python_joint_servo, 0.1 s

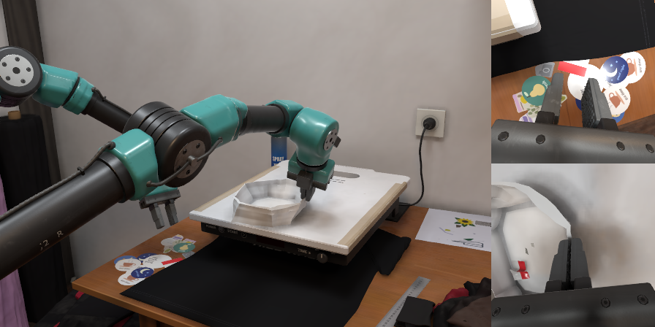R joints -5 67 35 -2 58 -14, 903 -181 192, 33 33 -89, 31 -92 -23, 2. L joints -5 56 76 13 55 -105, 704 118 101, -12 -50 -86, -97 24 0, 26. Camera -8 -841 602, 70 66 -29, 68 -73 -3
right.servo_j([-0.090, 1.173, 0.616, -0.027, 1.020, -0.236])
right.gripper.move(0.002)
left.servo_j([-0.095, 0.971, 1.322, 0.232, 0.968, -1.837])
left.gripper.move(0.026)

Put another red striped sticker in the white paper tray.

right.servo_j([-0.090, 1.173, 0.615, -0.026, 1.021, -0.236])
right.gripper.move(0.004)
left.servo_j([-0.074, 1.005, 1.316, 0.237, 0.968, -1.914])
